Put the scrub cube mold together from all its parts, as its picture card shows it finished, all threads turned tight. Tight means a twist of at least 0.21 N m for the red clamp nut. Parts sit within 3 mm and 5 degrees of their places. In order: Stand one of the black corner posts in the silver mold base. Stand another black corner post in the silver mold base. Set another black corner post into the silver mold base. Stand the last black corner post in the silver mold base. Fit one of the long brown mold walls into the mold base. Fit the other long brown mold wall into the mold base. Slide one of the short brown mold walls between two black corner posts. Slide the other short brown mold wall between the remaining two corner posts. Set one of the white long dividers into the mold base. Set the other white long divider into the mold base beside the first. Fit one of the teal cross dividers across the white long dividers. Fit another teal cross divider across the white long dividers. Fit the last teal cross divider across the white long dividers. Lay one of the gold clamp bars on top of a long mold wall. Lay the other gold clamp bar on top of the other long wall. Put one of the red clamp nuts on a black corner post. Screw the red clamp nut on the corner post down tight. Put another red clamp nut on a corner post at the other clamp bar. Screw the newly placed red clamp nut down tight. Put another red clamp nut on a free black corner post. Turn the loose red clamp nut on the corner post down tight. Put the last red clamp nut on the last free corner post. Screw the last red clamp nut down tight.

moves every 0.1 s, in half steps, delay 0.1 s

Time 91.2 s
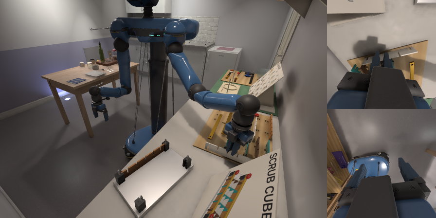C532 R380671490500600500410500543094e417638557 L575624366500600499445500584013e545588437

L593504545501486498500
L593504547500486500500
L592504551500488500500
L591504553500488500500
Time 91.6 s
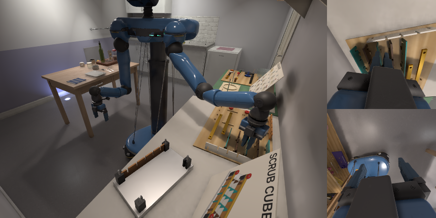C532 R380671490500600500410500543094e417638557 L596625376500600500437500577013e556588442

L589506554500486500500
L586504558501486498500
L584504561501486498500
L584506563500486500500
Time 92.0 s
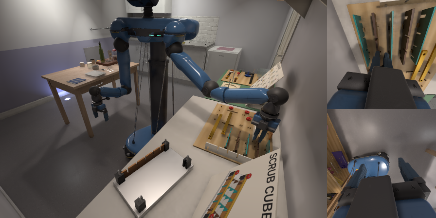C532 R380671490500600500410500543094e417638557 L616627389500600500429500571013e566588449

L581504565500488500500
L579504566500488500500
L578504568500486500500
L578504570501486498500
